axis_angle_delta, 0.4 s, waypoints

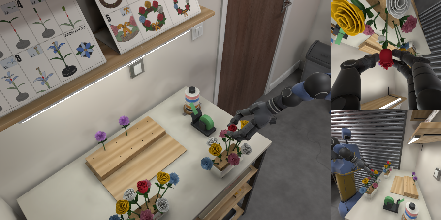R 703 -189 259, 38 61 -70, -84 55 2, 26, tips 0 -26 176, 15 24 178, -15 22 178. Base. Camera 176 380 1156, 62 -31 -72, -50 -86 -6

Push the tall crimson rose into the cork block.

position: 0.0 0.0 -0.9; gripper: 1.1; thumb: 0.0 1.0 -0.3; index: 0.0 -0.9 -0.3; middle: 0.0 -0.9 -0.3
base: 0.0 0.0 0.0
